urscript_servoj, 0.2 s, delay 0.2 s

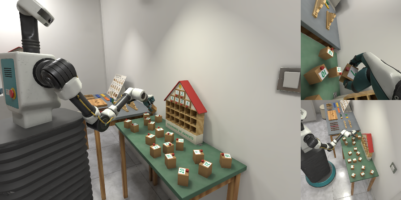R joints 34 -6 87 3 -56 -38, 684 -185 143, 49 -23 -84, 80 51 32, 40, tips 15 19 124, 23 75 125, 6 75 125, -10 42 57, -22 41 51. Torso joints 284. Base. Camera -318 -856 506, 80 54 -24, 56 -83 -2
servoj([0.5999, -0.1025, 1.5210, 0.0440, -0.9714, -0.6690])
rq_move(148)
set_thumb([0.015, 0.019, 0.124])
set_index([0.023, 0.075, 0.125])
set_middle([0.006, 0.075, 0.125])
set_ring([-0.010, 0.042, 0.057])
set_little([-0.022, 0.041, 0.051])
set_torso([0.284])
set_base([0.000, 0.000, 0.0000])

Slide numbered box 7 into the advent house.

servoj([0.4976, -0.0056, 1.6593, 0.0997, -0.9064, -1.1235])
rq_move(187)
set_thumb([0.016, 0.036, 0.121])
set_index([0.023, 0.066, 0.124])
set_middle([0.005, 0.065, 0.123])
set_ring([-0.010, 0.043, 0.056])
set_little([-0.021, 0.041, 0.051])
set_base([0.000, 0.000, 0.0002])
